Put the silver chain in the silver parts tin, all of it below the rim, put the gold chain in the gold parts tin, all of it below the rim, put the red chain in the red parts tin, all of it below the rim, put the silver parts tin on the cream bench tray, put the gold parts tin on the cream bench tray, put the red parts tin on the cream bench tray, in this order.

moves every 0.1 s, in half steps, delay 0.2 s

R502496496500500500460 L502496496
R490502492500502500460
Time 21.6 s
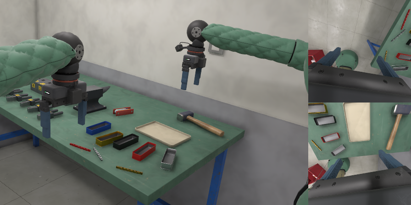C518 R543574526500600500553500585110e659531476 L447588426500600500553500585110e412549305

R473510482500504500460 L501498498
R446522469500510500460
R421532456500514500460
R408540451500514500474
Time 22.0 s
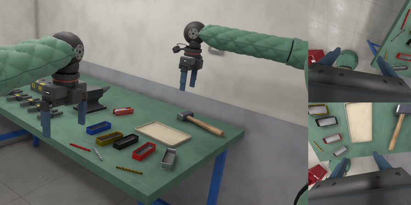C518 R536577523500600500556500583060e654527476 L447588426500600500553500585110e412549305

R400546448501516503500 L500496496
R398548447501518503500
R401548446499518502500
R401548446499516502500
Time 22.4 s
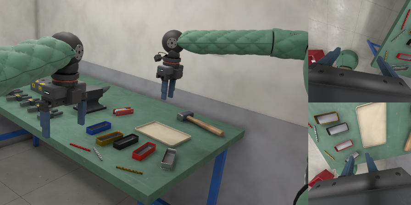C518 R512589511501600500567499574034e635514477 L447588426500600500553500585110e412549305

R398552447501516503500 L503498499
R397554446501518503500
R400556448499518502500
R404556450499516502500 L502496496
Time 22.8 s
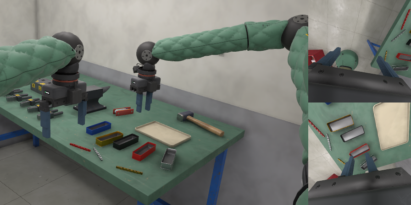C518 R489602500501600500576499565034e611506478 L447588426500600500553500585110e412549305

R406560450501516503500
R410564452501518503500e381532511
R413566453499518502500e388548514
R432560465499514502500e404542508
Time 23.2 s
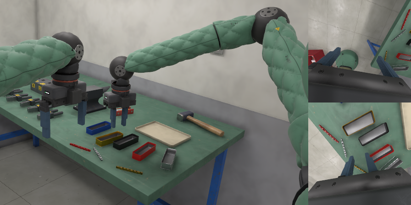C518 R471614491501600500583499556034e587507478 L447588426500600500553500585110e412549305

R450548475501510503500
R474528485
R492508492
R500500496500502500500
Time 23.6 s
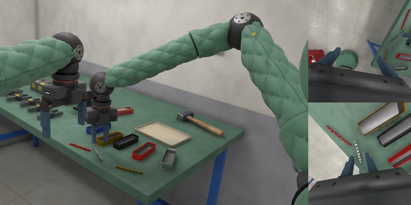C518 R460626485500600500587500549034e573511478 L447588426500600500553500585110e412549305

R501498498
hold
hold
hold
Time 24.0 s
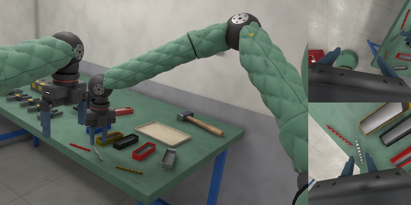C518 R460626485500600500587500548034e573511478 L447588426500600500553500585110e412549305

hold
R502494496 L502496496
R503492497
R503492497
hold
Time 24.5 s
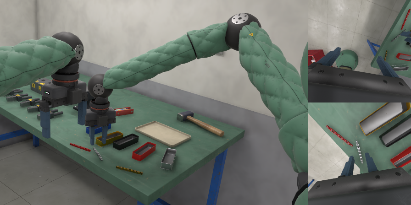C518 R460626485500600500587500548034e573511478 L447588426500600500553500585110e412549305

hold
R502498496
R503510493
R505522489
R504534491
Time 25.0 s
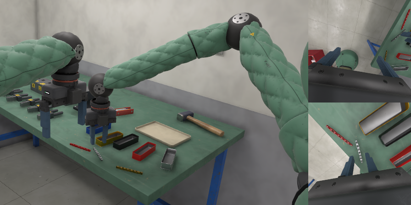C518 R460626485500600500587500548034e573511478 L447588426500600500553500585110e412549305

R502536496
R501530498
R502522496
R502514496
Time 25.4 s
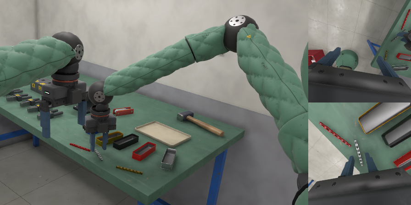C518 R460634484500600500587500548034e570514479 L447588426500600500553500585110e412549305

R501506498
hold
hold
R502496496500498500467
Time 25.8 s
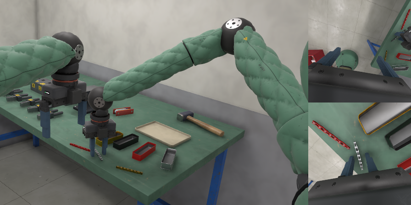C518 R460637484500600500587500548034e569515479 L447588426500600500553500585110e412549305

hold
hold
R501496498
hold
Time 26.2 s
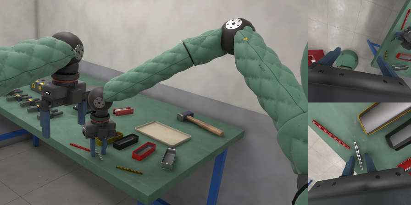C518 R461637484500600500587500549006e570515479 L447588426500600500553500585110e412549305

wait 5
R499496497
hold
hold
hold
R502478496
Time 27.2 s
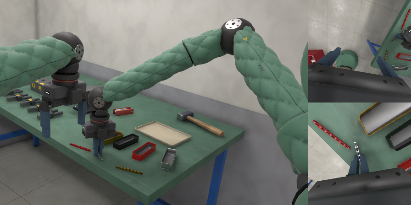C518 R460637484500600500587500549006e569515479 L447588426500600500553500585110e412549305

R502454496502502501500
R505426498502504501500
R517410496500508500500e533492503
R554422496500520500500e567508517
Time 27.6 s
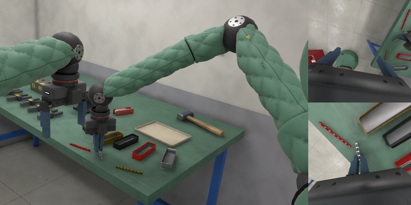C518 R461629484500600500588500548006e573511478 L447588426500600500553500585110e412549305

R591450501500530500500
R612474501498534499500 L502498501
R616488498498534499500
R614496497501534498500
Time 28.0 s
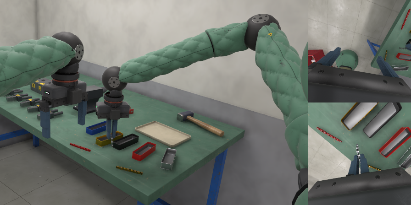C518 R481617484499600500596501527006e595510480 L447588426500600500553500585110e412549305

R616498496501534498500
R616498498499532497500 L500496496
R616498498499532497500
R613500499501532498500
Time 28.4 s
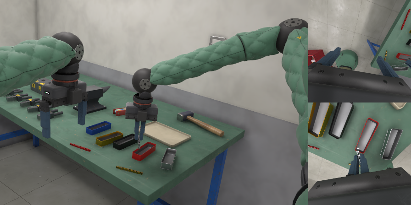C518 R503617484499600500600501505006e621512480 L447588426500600500553500585110e412549305

R604504500501530498500
R579512498501526498500e570544499
R551518497501518498500e536534502
R527514498e509514504
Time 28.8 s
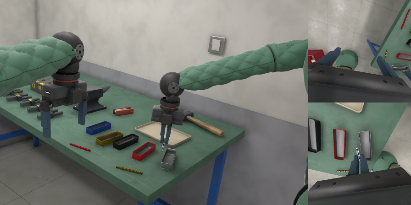C518 R524619484499600500599501483006e644522478 L447587426500600500553500585110e412549305

R510504498
R503498499500502500500
hold
hold
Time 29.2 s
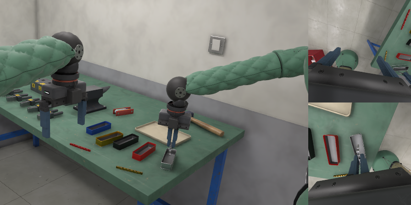C518 R527621484500600500598500479006e647524478 L447588426500600500553500585110e412549305

R502496496
hold
R502504496
R502520496
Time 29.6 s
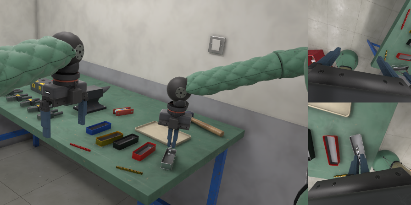C518 R527621484500600500598500479006e647524478 L447588426500600500553500585110e412549305

R501536498
R501546498
R501544498
R502536496
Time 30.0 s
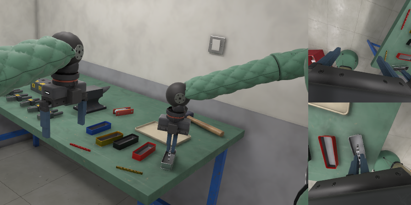C518 R527629484500600500598500479006e645526480 L447588426500600500553500585110e412549305

R502522496
R502512496
R503504499500500500510
R503500499500500500506
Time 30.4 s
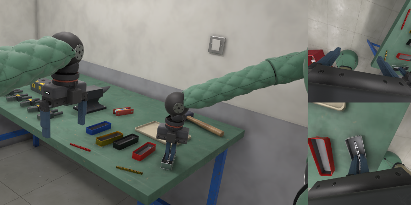C518 R527635484500600500598500479006e643528481 L447588426500600500553500585110e412549305

hold
hold
hold
hold
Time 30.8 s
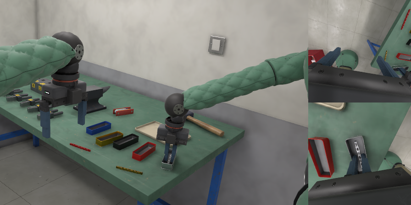C518 R527636484500600500598500479012e643528481 L447588426500600500553500585110e412549305

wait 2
R502476496
R500454496500498500500
R494436493500486500500
R486432488500468500522
R467448475500452500500
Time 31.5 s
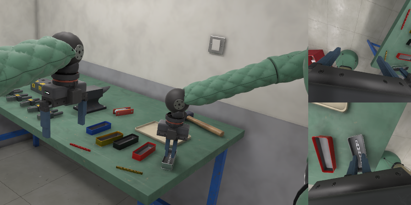C518 R526626483500600500599500486012e645526480 L447587426500600500553500585110e412549305

R449466466501440498500
R441484460501434498500
R439492460500432500500
R441494458499434502500
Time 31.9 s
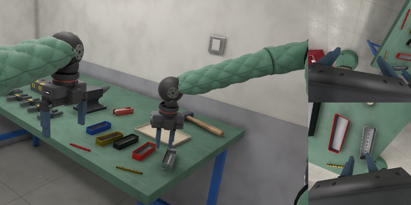C518 R515620476501600500595499532034e634519480 L447588426500600500553500585110e412549305

R441494458499434502500
R441498458499434502500
R440502458500434500500
R443508461500436500500 L501498498
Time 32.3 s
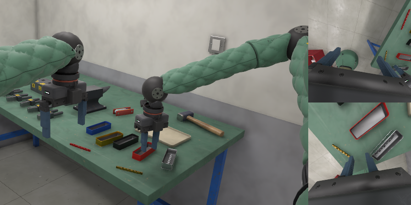C518 R502620468500600500567500574034e619515481 L447587426500600500553500585110e412549305

R449514466499442502500
R467518475499454502500
R484520487499468502500
R494512493499484502500
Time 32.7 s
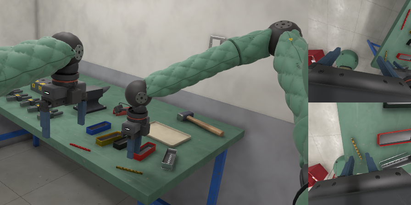C518 R492624462501600500536500593034e605514482 L447588426500600500553500585110e412549305

hold
R501498498502500501500
hold
R502496496
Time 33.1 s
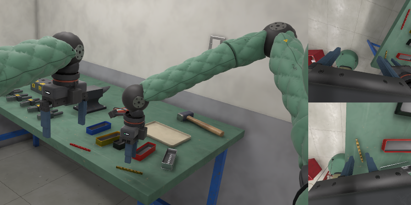C518 R491626461500600500528500596034e604515483 L447588426500600500553500585110e412549305

hold
R501500498
R501514498500498500500
R503530499500496500500
R503540499
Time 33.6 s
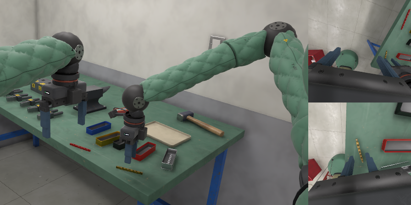C518 R491628461500600500528500596034e603515483 L447588426500600500553500585110e412549305

R501542498
R501528498
R502514496
R502504496
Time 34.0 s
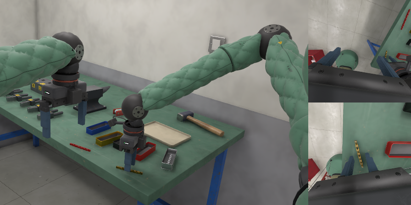C518 R492636461500600500527500596034e600518484 L447588426500600500553500585110e412549305

hold
hold
R501496498500500500466
hold
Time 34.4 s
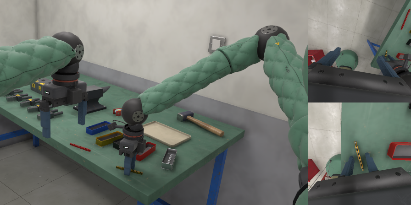C518 R492637461500600500527500596034e599518485 L447588426500600500553500585110e412549305

hold
hold
hold
hold
hold
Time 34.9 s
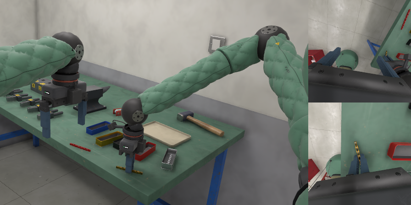C518 R492637461500600500527500596006e599518485 L447588426500600500553500585110e412549305

hold
R501476498
R501450498500498500500e506494496
R498422504500492500500e515492495
R492408514501480498500e515490495
R475422550501462498500
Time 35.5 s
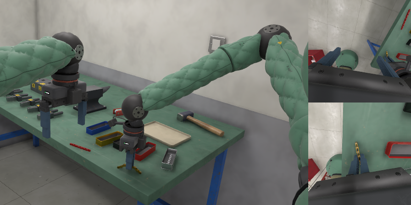C518 R492631462500600500526500597006e604517484 L447588426500600500553500585110e412549305

R460454587500448500500
R453482604500442500500
R449492607502438501500
R450496605502440501500
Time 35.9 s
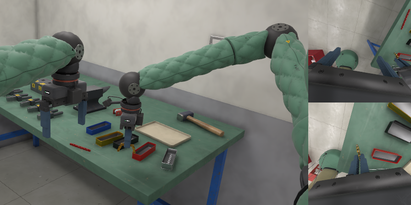C518 R483617479500600499488501599006e603518484 L447588426500600500553500585110e412549305

R449496607502438501500
R452500601504440502500
R457504595504446502500
R466512572502456501500
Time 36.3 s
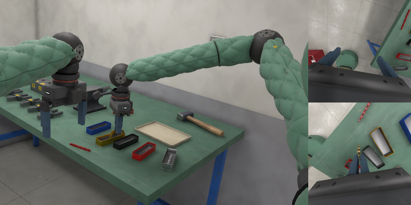C518 R472617502501600499445501584006e593524487 L447588426500600500553500585110e412549305

R476518547502468501500
R490512520502484501500
R498504504
hold
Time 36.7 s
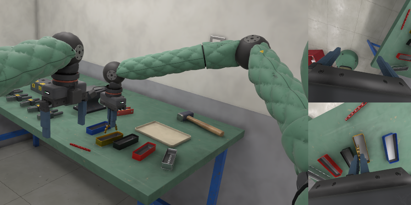C518 R467621514501600500427501568006e587528488 L447588426500600500553500585110e412549305

R502496496
hold
hold
R501500498
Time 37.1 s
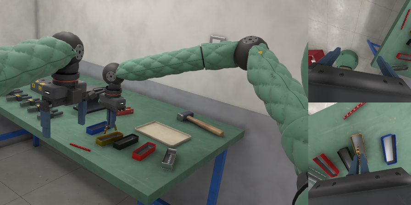C518 R467621514500600500427500568006e586528488 L447588426500600500553500585110e412549305

R501512498500498500500
R501528498
R501542498
R501546498
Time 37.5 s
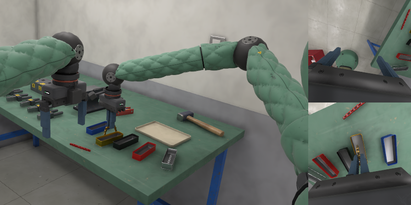C518 R467625514500600500426500567006e585530488 L447588426500600500553500585110e412549305

R501540498e471516501
R502528496e467502495
R502514496e469500496
R502506496502500501510
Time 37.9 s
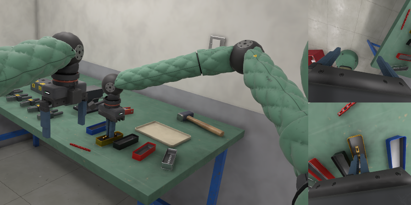C518 R467634514500600500426500568006e583531488 L447588426500600500553500585110e412549305

R501502498500500500506
hold
hold
hold
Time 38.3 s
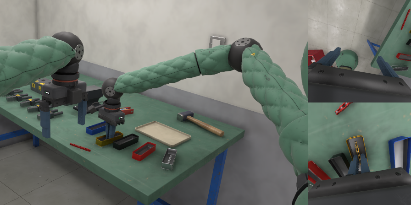C518 R467636514500600500426500567012e582531488 L447588426500600500553500585110e412549305

hold
R502474496
R502454496502504501500
R495438491502516501500
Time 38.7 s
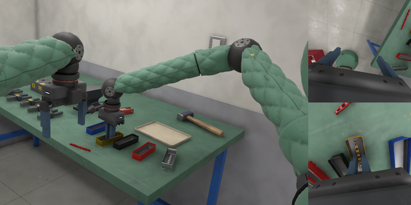C518 R467634514500600500426500568012e582530488 L447588426500600500553500585110e412549305

R486434486500532500522
R470446473500550500500
R456466460500562500500
R447482454500566500500
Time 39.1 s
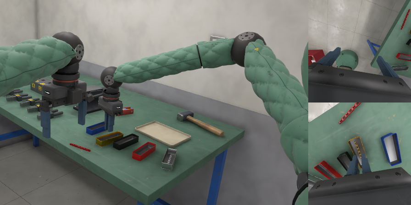C518 R462621510500600500450500586029e581523485 L447587426500600500553500585110e412549305

R447490454500566500500
R449494455500566500500 L502496496
R449500455500566500500
R451506456500564500500e434518488
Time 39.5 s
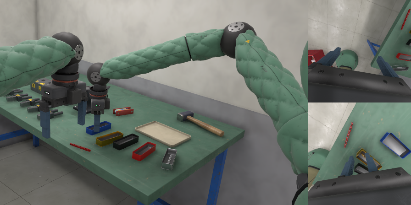C518 R450620500500600500498500600034e568517480 L447588426500600500553500585110e412549305

R454514459499562502500e438526492
R471522475499546502500e449522492
R485520485500532500500e457518493
R497510492500518500500
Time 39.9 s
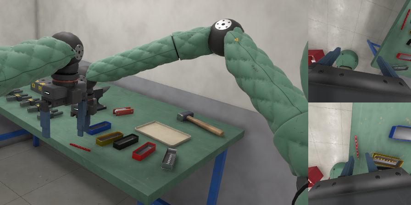C518 R442625493500600500538500593034e559517476 L447588426500600500553500585110e412549305

R502502496
hold
hold
R499496497 L501498498
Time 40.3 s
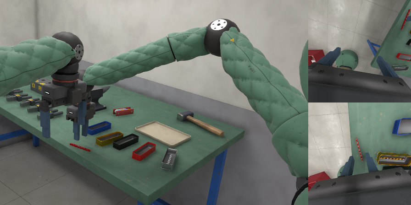C518 R442626493500600500543500590034e557517476 L447587426500600500553500585110e412549305

hold
R501498498
R500514500502498501500
R500532500502496501500
R500540500
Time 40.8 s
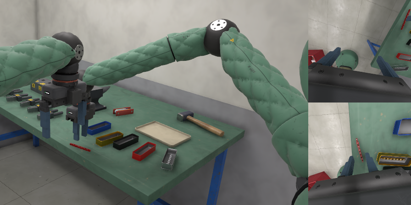C518 R441627493500600500542500591034e556518476 L447588426500600500553500585110e412549305

R498538499
R500528496500500500500
R502514496
hold
